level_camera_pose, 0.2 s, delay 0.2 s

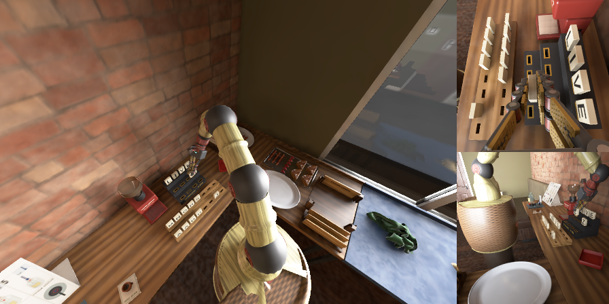R -241 846 551, -37 80 -48, -78 1 62, 13. Base. Camera 1045, 0 76 65, 100 0 0
R440711388463580452422501562013 B500500500

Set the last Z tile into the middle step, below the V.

R429712391462579452422500563000
